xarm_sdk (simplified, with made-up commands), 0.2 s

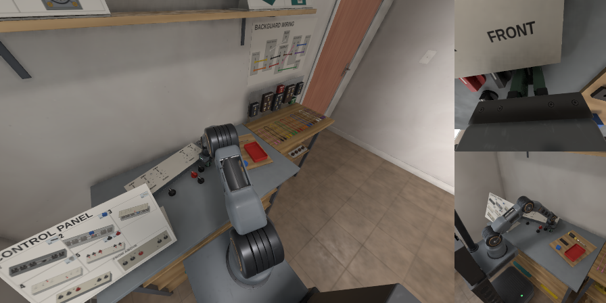R 605 -117 22, 13 3 -99, 28 -96 0, 13. Base. Camera 8 122 751, 59 -39 -71, -54 -84 0
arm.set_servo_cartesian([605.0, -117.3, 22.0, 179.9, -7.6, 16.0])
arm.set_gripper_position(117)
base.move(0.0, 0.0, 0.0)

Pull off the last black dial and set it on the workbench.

arm.set_servo_cartesian([604.9, -117.3, 20.1, 179.9, -7.7, 16.0])
arm.set_gripper_position(216)
